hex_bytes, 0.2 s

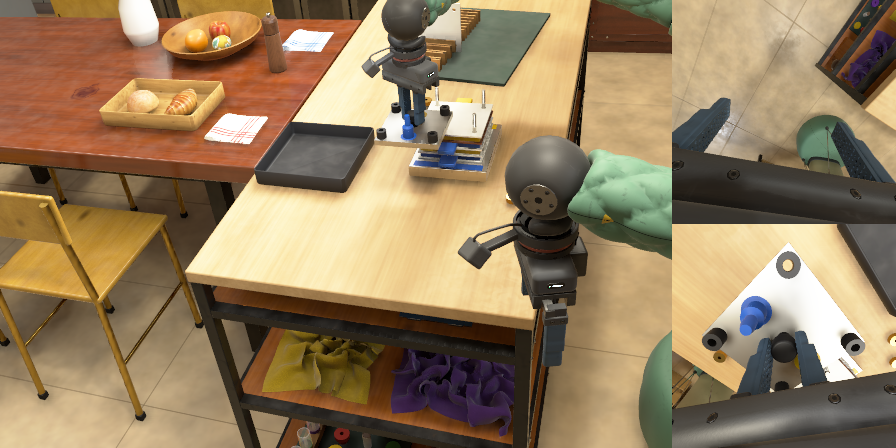R 60 744 1316, 0 100 0, -65 0 76, 25. L 165 667 648, 0 100 0, 0 0 100, 110. Base. Camera 927, -8 60 80, 99 13 0

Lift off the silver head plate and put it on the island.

8E97D78AE800800800FFE800800800800800800000800800800
